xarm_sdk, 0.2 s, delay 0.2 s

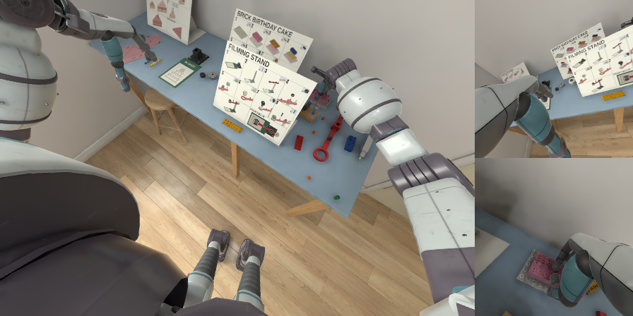R 925 -197 36, 4 7 -100, 93 -38 1, 0, tips 24 43 134, 27 72 136, 9 54 93. L 493 449 343, 0 0 -100, -100 0 0, 119, tips 21 14 152, 30 -130 154, 6 -130 154. Base. Camera 162 19 679, 39 13 -91, 31 -95 0
right.set_servo_cartesian([925.1, -196.5, 36.4, 179.7, -4.7, 67.9])
right.set_gripper_position(0)
right.move_thumb(24.2, 42.9, 133.6)
right.move_index(27.3, 72.1, 135.5)
right.move_middle(8.7, 54.3, 92.5)
left.set_servo_cartesian([493.4, 448.8, 343.3, 180.0, 0.0, -90.0])
left.set_gripper_position(850)
left.move_thumb(21.4, 13.5, 151.9)
left.move_index(29.9, -129.6, 153.6)
left.move_middle(5.8, -130.1, 154.5)
base.move(0.0, 0.0, 0.0)

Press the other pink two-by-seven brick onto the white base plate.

right.set_servo_cartesian([925.2, -196.5, 25.2, 179.7, -4.7, 67.9])
right.move_thumb(24.2, 43.9, 133.6)
right.move_index(26.3, 72.5, 135.7)
right.move_middle(8.7, 54.3, 92.7)
left.set_servo_cartesian([493.4, 448.8, 343.3, 179.9, -0.1, -90.0])
base.move(0.0, 0.1, 0.0)
